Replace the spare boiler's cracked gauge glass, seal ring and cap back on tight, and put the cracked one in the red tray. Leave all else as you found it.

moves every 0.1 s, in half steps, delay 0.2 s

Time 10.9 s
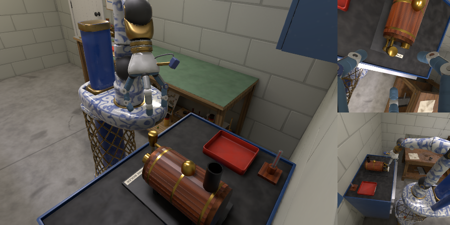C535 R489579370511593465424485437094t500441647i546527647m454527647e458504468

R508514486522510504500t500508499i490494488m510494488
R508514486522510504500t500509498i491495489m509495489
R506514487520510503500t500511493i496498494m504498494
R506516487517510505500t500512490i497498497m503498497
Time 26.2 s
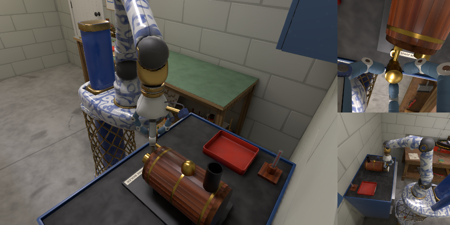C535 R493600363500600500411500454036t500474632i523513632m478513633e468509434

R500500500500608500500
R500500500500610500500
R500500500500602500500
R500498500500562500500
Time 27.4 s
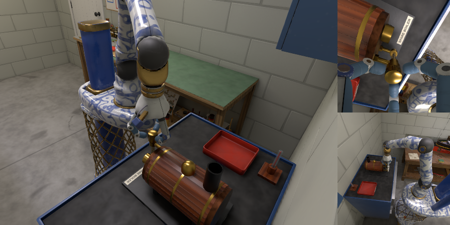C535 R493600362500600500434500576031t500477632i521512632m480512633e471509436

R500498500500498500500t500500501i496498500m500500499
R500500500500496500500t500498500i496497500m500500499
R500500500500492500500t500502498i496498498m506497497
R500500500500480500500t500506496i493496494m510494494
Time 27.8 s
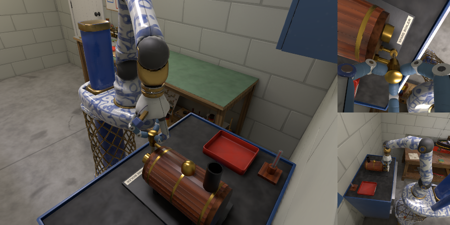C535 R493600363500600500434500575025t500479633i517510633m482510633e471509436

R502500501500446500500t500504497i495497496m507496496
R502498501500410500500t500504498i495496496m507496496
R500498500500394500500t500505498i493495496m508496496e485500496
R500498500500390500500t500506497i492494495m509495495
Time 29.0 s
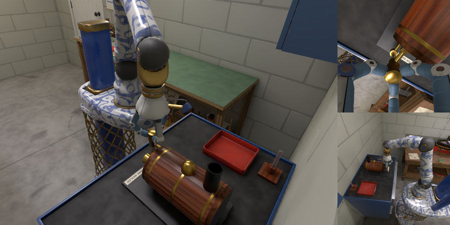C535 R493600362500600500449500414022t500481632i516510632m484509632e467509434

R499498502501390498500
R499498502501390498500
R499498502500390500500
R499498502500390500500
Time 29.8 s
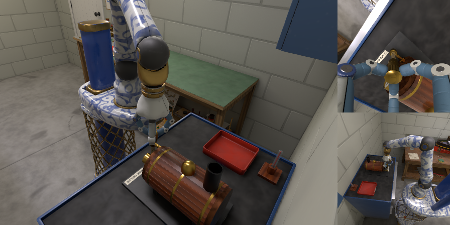C535 R494600362500600500592500460022t500481632i516510632m484509632e464509433

R498498501500390500500
R498498501500390500500
R498496501500388500500
R498496499500390500500
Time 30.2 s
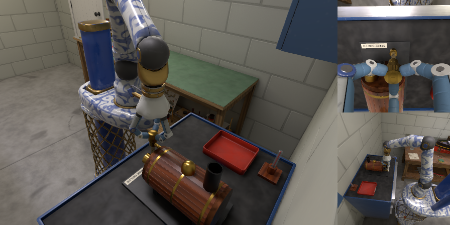C535 R494600363500600500586500550022t500481632i516510632m484509632e460510432

R498498499500390500500
R498498499498398499500
R498498499498436499500
Rm513494492
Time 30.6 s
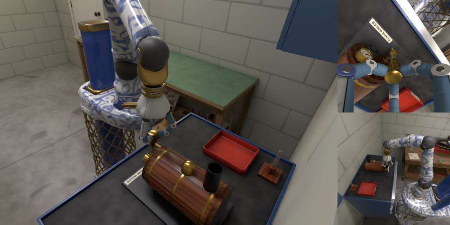C535 R494600363500600500520500598022t500481632i516510632m484509632e458510431

hold
hold
Rt500504498i494496497m507497496
R500498500500502500500t500499500i499500500m500499500
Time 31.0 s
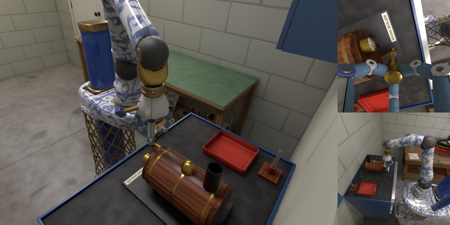C535 R494600363500600500502500600022t500481632i516510632m484509632e458510431

R500498500500510500500i501500500m499500500
R500498500500524500500t500498500i502501500m499501500
R500498500500558500500t500498499m498501499
R500498500500592500500t500497499i502502499m498501499
R498500499502608501500t500496500i504502500m495502500
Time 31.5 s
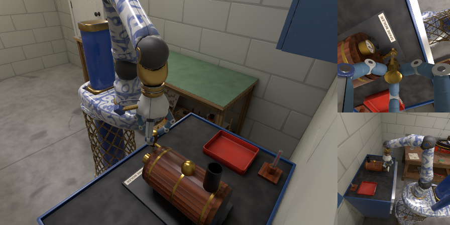C535 R494600363500600500525500597027t500478632i518510632m482511633e459510431

R500500500502610501500i504502500
R500500500499608502500
R500500500499610502500e504500501
R500500500500610500500
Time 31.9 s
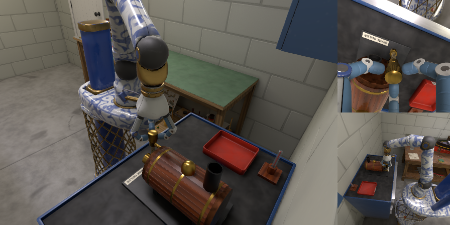C535 R493600363500600500588500547035t500474632i522512632m478513632e461509432

R501500498500610500500
R502498501500610500500
R500498500500610500500
R498500499502610501500
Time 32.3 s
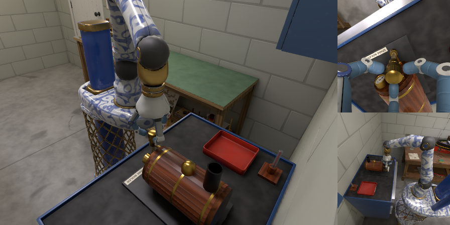C535 R494600363500600500597500475036t500474632i522513632m477513633e462509433

R500500500502610501500
R500500500500608500500
R500500500500608500500
R500500500500610500500
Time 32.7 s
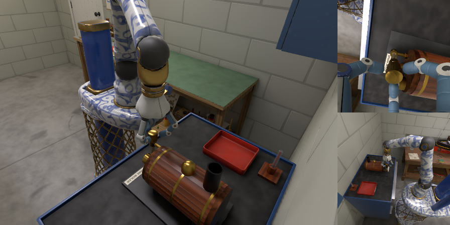C535 R493600363500600500537500407036t500474632i522513632m477513633e465509433

R500500500500610500500
R500498500500608500500
R500498500500610500500
R500500500499610502500
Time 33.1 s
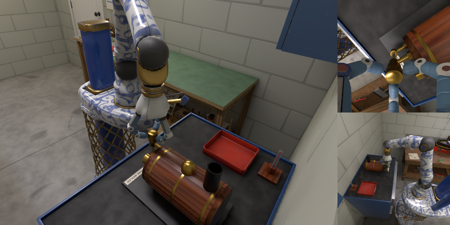C535 R493600363500600500455500411036t500474632i522513632m477513633e467509434

R500500500499610502500
R500500500500608500500
R500500500500610500500e500500500
R500500500500610500500
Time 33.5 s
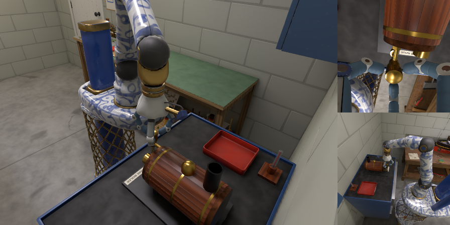C535 R493600363500600500407500463036t500474632i522513632m477513633e469509435

R498498499500610500500
R500498500500610500500
R502500501500602500500
R500500500500562500500
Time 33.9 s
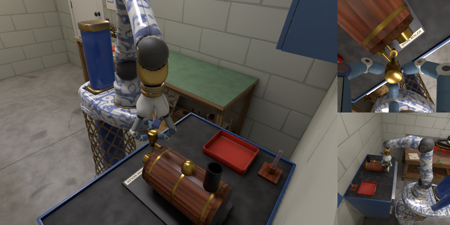C535 R493600362500600500416500554036t500474632i522513632m477513633e470509435

R500500500500522500500
hold
hold
Rt500504500i498499500m502499500
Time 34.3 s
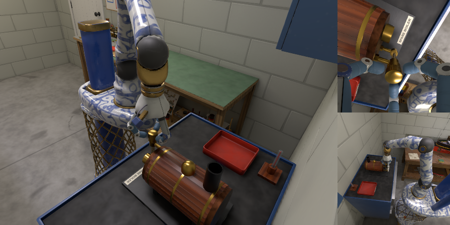C535 R494600363501600500435500576036t500474632i522513632m477513633e470509436

Rt500506500i496498500m504497500
hold
Rt500504500i496498500m504498500
R500498500500498500500i496498500m504498500
R500498500500496500500t500497500i496498500m504498500
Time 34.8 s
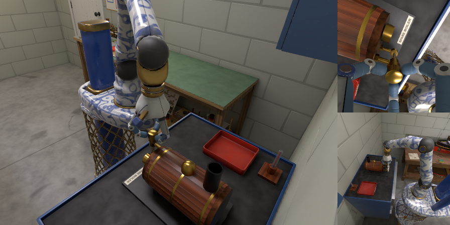C535 R494600363500600500434500575027t500479632i519511632m481511633e470509436

R500500500500492500500t500500499i498499499m502499499
R500500500500480500500t500504497i494496495m507496495
R500500500500446500500t500509496i489493492m511494492
R500500500500410500500t500508495i488493491m512494491
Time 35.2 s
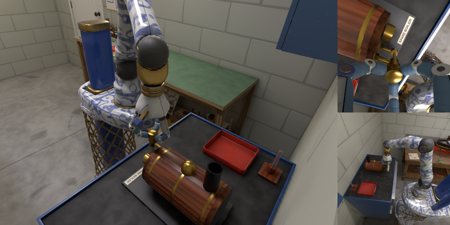C535 R494600363500600500430500572025t500479632i517510633m483510633e470509435

R500498500500392500500t500507496i489493493m511494493
R500498500500390500500
R500496500500390500500m511495493
R500496500500388500500
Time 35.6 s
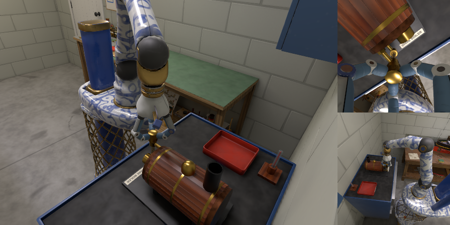C535 R493600363500600500403500523022t500481631i516510632m484509632e469509435

R500498500501388498500
R500498500501392498500
R500498500500390500500
R501498502500390500500
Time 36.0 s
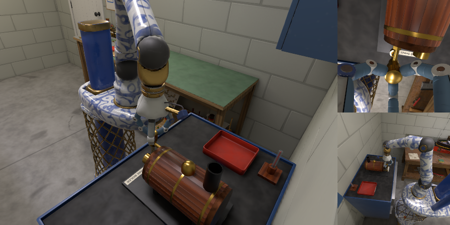C535 R493600362500600500419500442022t500481631i516510632m484509632e468509434

R499498502501390498500
R499498502501390498500e485502494
R499498502500390500500
R499498502500390500500
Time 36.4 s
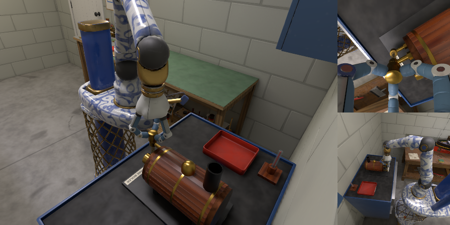C535 R493600362500600500500500400022t500481631i516510632m484509632e465509434

R499498502500390500500
R499498502500390500500
R499498502500390500500
R499498502500390500500
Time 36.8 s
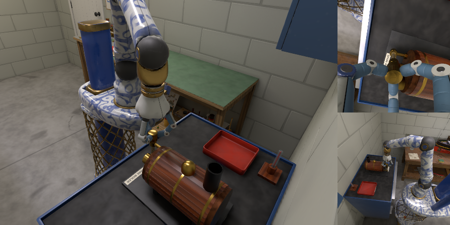C535 R494600362500600500575500433022t500481631i516510632m483509632e464509433

R499498502500390500500
R499498502500390500500m512496493
R499498502500390500500
R498498501500390500500
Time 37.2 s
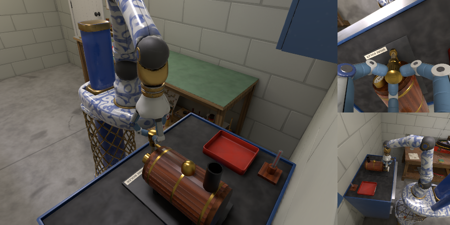C535 R494600362500600500600500501022t500481631i516510632m483508632e462510433

R498498501498392499500e485502496
R499498502498392499500
R498498501500390500500
R500498500500398500500
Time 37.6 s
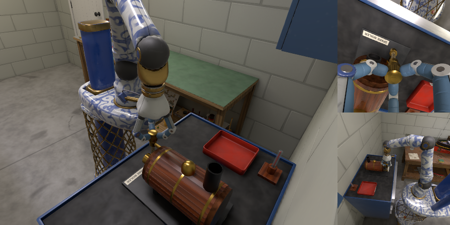C535 R494600363500600500558500582022t500481631i516510632m483509632e459510431

R500498500500436500500
R500498500498478499500
hold
hold
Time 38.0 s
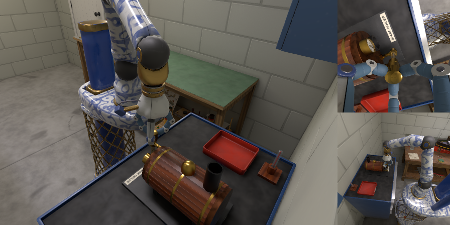C535 R494600363500600500503500600022t500481631i516510632m484509632e458510430

hold
hold
R498496499
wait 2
Rt500504498i494496497m506498497
R500496500500502500500t500499500i499500500m501500500
R500496500500510500500i501500500m499500500
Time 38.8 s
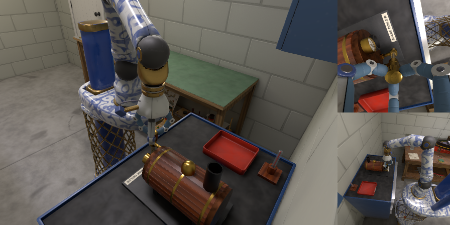C535 R494600363500600500502500600022t500481632i516510632m484509632e458510431

R500498500500524500500t500498500i501501500m499501500
R500498500500558500500t500498499i502501499m498501499
R500498500500592500500t500498499i502501499m498501499
R500500500500608500500t500496500i504502499m496502499
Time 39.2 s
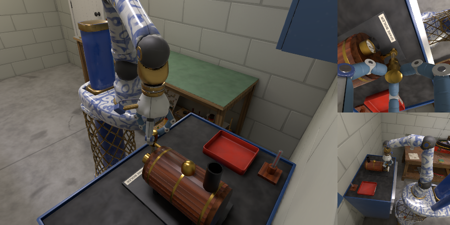C535 R494599362500600500517500599026t500479632i518511633m482511633e458510431

R499500502500610500500t500497501i503502500
R499500502500608500500m497501501
R500500500502608501500i501500501
R501500498502610501500
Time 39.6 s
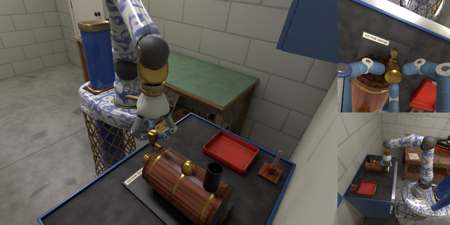C535 R493599363500600499588500547034t500475632i521513632m478513632e461510433

R500500500500610500500
R499498502500608500500
R500498500500608500500
R501500498500608500500
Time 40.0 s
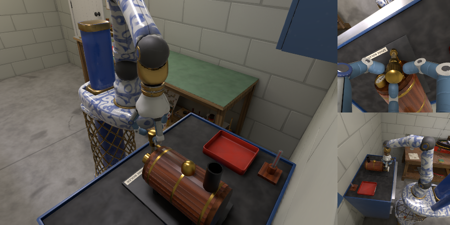C535 R493599363500600500597500475035t500475632i522513633m477513633e463509433

R500500500500610500500
R500500500500610500500
R500500500500610500500e502500499
R500498500502608501500
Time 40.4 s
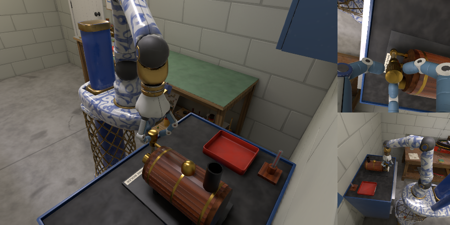C535 R493599363500600500546500411035t500475632i522513633m477513633e465509434

R498498499502610501500
R500500500500610500500
R500500500500610500500
R500500500499610502500
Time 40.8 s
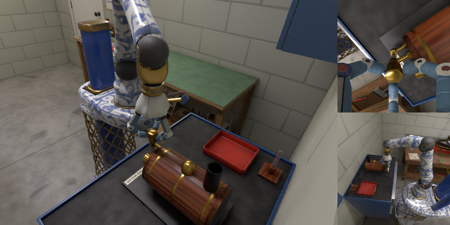C535 R493599362500600500456500410035t500475632i522513633m477513633e467509434

R500500500499610502500
R499500502500610500500
R499498502500610500500
R500498500500608500500
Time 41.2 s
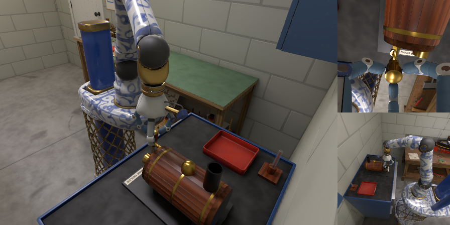C535 R493599363500600500404500473035t500475632i522513633m477512633e468509435

R501500498500610500500
R500500500500610500500
R500500500500602500500
R500500500499564502500
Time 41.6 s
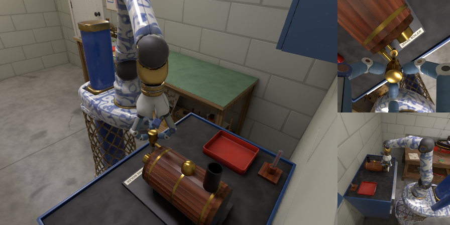C535 R493599363500600500416500554035t500475632i522513633m477512633e470509436

hold
R500498500500502500500
hold
R500500500t500503500i497498500m503499500
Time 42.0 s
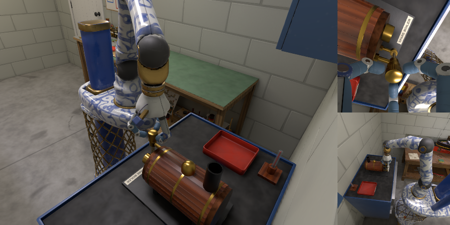C535 R494599363500600500434500575035t500475632i522513633m477513633e471509436

Rt500505500i495497500m505498500
Rt500505500m505498500
Rt500504500i495497500m505497500
Rt500498500i499500500m505497500
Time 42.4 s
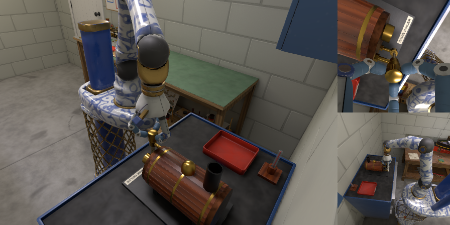C535 R494599363500600500434500575027t500479632i518511633m481511633e471509436

R500500500500498500500t500499500i499499499m501499499
R500500500500496500500t500503498i494497496m505497496
R500500500500492500500t500506496i490494493m509495493
R500498500500482500500t500505497i492495495m508496495
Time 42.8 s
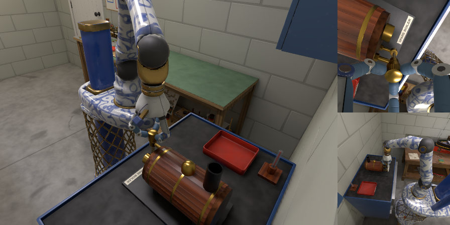C535 R493599363500600500433500574025t500479632i517510633m483510633e471509436

R500498500500446500500t500505497i491495495m508496495
R500498500500408500500i492495495e487500494
R500496500500392500500i491494494
R500496500500390500500t500506497i490494494m510495494
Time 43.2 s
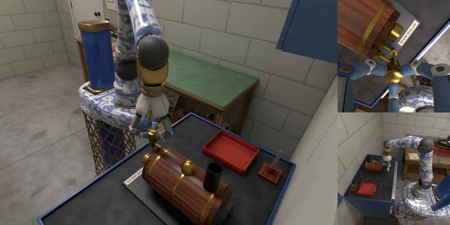C535 R493599363500600500409500542022t500480632i516510632m484509632e470509435

R502496501500390500500t500507496i489493493m511494493
R502496501501390498500i488493492m512494492
R500498500501390498500t500507496
R501498502500390500500
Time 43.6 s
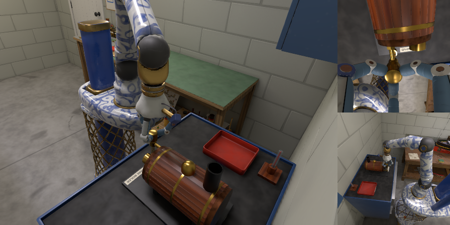C535 R493599362500600500405500470022t500480632i516510632m484509632e468509435

R501496502500390500500
R499496502501390498500
R499498502501392498500
R499498502500392500500
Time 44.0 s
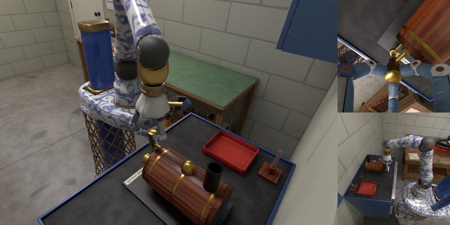C535 R493599362500600500469500405022t500480632i516510632m484509632e466509434

R499496502500390500500
R499496502500390500500
R499498502500390500500
R499498502500390500500e485500496
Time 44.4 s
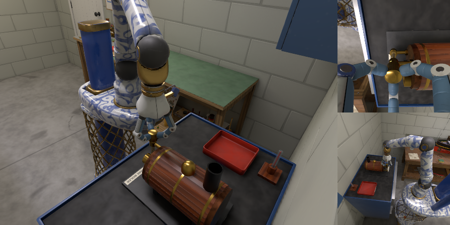C535 R494599362500600500550500413022t500480632i516510632m484509632e465509434

R499496502500390500500
R498496501500390500500
R498498501500390500500
R498496501500390500500
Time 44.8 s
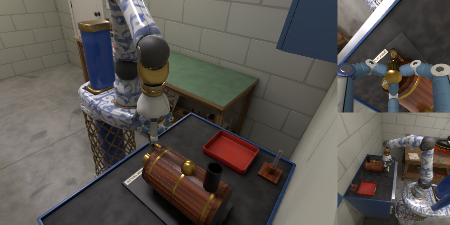C535 R494599362500600500598500480022t500480632i516510632m484509632e462509433

R498496501500392500500
R498496501500390500500
R498496499500390500500
R498496499500390500500
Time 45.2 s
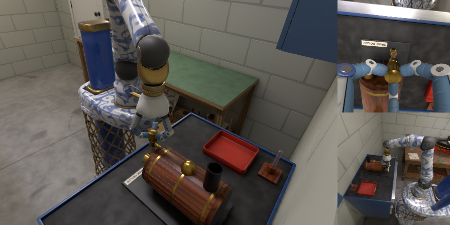C535 R494599363500600500586500551022t500480632i516510632m484509632e461510432

R498498499500390500500
R500498500500398500500
R500498500500436500500i488493492m512495493
R500498500
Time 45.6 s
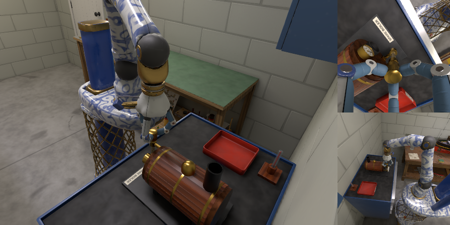C535 R493598363500600500511500599022t500480632i516509632m484509632e459510431

Rt500506496i490494493m510496494
Rt500504498i492495495m508497496
hold
hold
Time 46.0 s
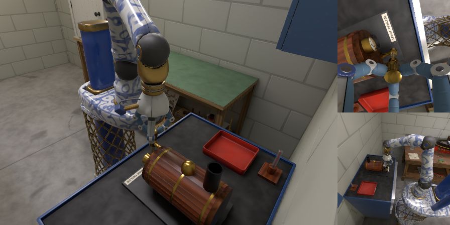C535 R493598363500600500502500600022t500480632i516509632m484509632e458510431

R501498502
R503498503
R501496502
R500494500
